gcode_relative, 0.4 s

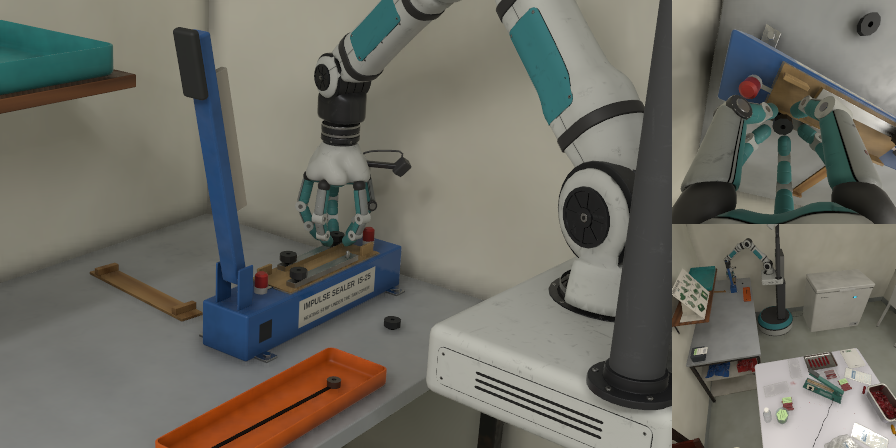R 616 -163 899, 0 0 -100, 40 92 0, 36, tips 0 -26 146, 25 -8 146, 15 21 146, -15 21 146, -24 -8 146. Base. Camera -454 1107 1498, 61 -72 -33, -75 -66 5

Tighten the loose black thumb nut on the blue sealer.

G91 G1 X0.7 Y-0.4 Z-0.4 A0.0 B0.1 C44.5 S20.6
M100 (thumb) 0.0 4.6 -0.2
M100 (index) -5.6 1.7 -0.9
M100 (middle) -4.4 -4.4 -0.8
M100 (ring) 3.4 -5.2 -0.8
M100 (little) 5.4 1.7 -0.8
